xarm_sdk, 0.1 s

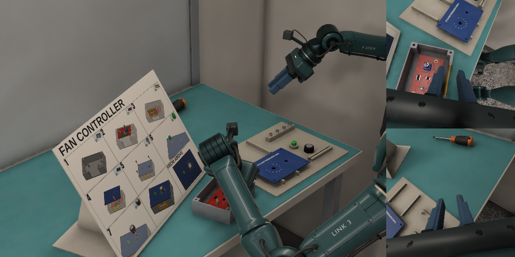R 523 -316 971, 64 31 -71, 44 -90 -1, 24. L 447 104 921, -4 -63 -78, -100 7 0, 25. Base. Camera -11 1272 1783, 39 -78 -49, -90 -44 -2
right.set_servo_cartesian([523.3, -316.4, 970.6, -179.5, -45.0, 25.5])
right.set_gripper_position(183)
left.set_servo_cartesian([446.8, 103.7, 920.5, 180.0, -39.2, -94.1])
left.set_gripper_position(195)
base.move(0.0, 0.0, 0.0)

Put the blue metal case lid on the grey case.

right.set_servo_cartesian([523.2, -316.6, 970.4, -179.5, -45.0, 25.4])
left.set_servo_cartesian([443.6, 68.1, 940.1, 180.5, -35.1, -97.9])
left.set_gripper_position(504)
base.move(-0.2, 0.1, 0.0)
